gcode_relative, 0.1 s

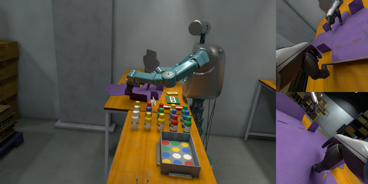R 510 -13 32, 28 18 -94, 79 52 33, 50, tips 15 3 124, 15 92 125, 6 44 74. L 560 263 67, 6 -10 -99, -47 87 -12, 15, tips 18 -26 105, 17 -68 107, 6 -43 74. Base. Camera 131 1799 658, 21 -91 -34, -97 -25 6

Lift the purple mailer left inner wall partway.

T1 G91 G1 X0.0 Y0.0 Z0.0 A0.0 B0.0 C0.0 S51.2
T2 G91 G1 X-0.2 Y4.6 Z-0.8 A-0.7 B-0.3 C0.0 S13.1
